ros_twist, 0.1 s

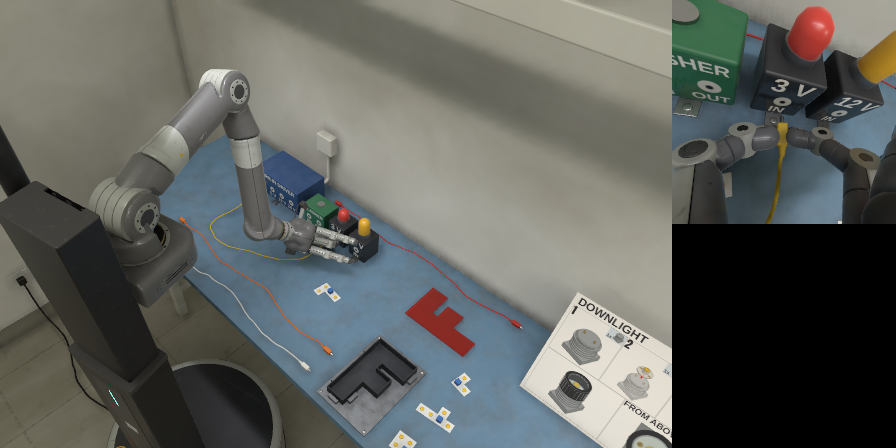R 569 -190 43, 67 -40 -62, -22 -91 34, 6, tips 0 -17 157, 30 126 156, 0 12 159, -30 123 158. Base. Camera -423 -861 1324, 59 38 -71, 54 -84 -1

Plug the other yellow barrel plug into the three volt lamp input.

twist: {linear: {x: 0.014, y: -0.002, z: -0.003}, angular: {x: 0.00, y: 0.00, z: 0.00}}
gripper: {position: 0.000}
thumb: {thumb_x: 0.000, thumb_y: 0.000, thumb_z: 0.000}
index: {index_x: 0.000, index_y: 0.000, index_z: 0.000}
middle: {middle_x: 0.000, middle_y: 0.000, middle_z: 0.000}
ring: {ring_x: 0.000, ring_y: 0.000, ring_z: 0.000}
cmd_vel: {linear: {x: 0.000, y: 0.000}, angular: {z: 0.00}}
